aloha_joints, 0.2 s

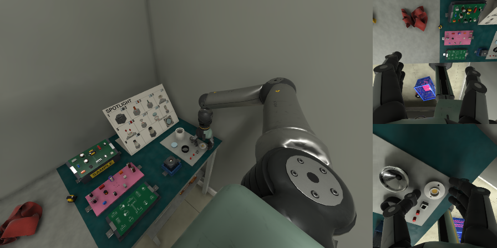R joints 98 73 -124 91 -65 1 -113, 447 -525 26, -2 -2 -100, -76 -65 2, 58, tips 0 -39 145, 23 37 147, 0 37 147, -23 37 147. L joints 150 6 -145 70 -83 69 -143, 564 176 503, 0 0 -100, 0 -100 0, 126, tips 0 76 145, 23 -74 147, 0 -74 147, -23 -74 147. Torso joints 746. Base. Head -44 41. Camera 116 -61 682, 54 -53 -65, -69 -72 0
[2.613, 0.099, -2.526, 1.219, -1.447, 1.199, -2.497, 1.00, 0.000, 0.076, 0.145, 0.023, -0.074, 0.147, 0.000, -0.074, 0.147, -0.023, -0.074, 0.147, 1.707, 1.273, -2.157, 1.589, -1.133, 0.020, -1.965, 0.46, 0.000, -0.039, 0.145, 0.023, 0.037, 0.147, 0.000, 0.037, 0.147, -0.023, 0.037, 0.147, 0.746, 0.000, 0.000, 0.000, -0.768, 0.710]

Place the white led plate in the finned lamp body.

[2.613, 0.099, -2.526, 1.220, -1.447, 1.198, -2.497, 1.00, 0.000, 0.076, 0.145, 0.023, -0.074, 0.147, 0.000, -0.074, 0.147, -0.023, -0.074, 0.147, 1.699, 1.270, -2.158, 1.585, -1.123, 0.019, -1.965, 0.46, 0.000, -0.039, 0.145, 0.023, 0.037, 0.147, 0.000, 0.037, 0.147, -0.023, 0.037, 0.147, 0.746, 0.000, 0.000, 0.000, -0.767, 0.711]
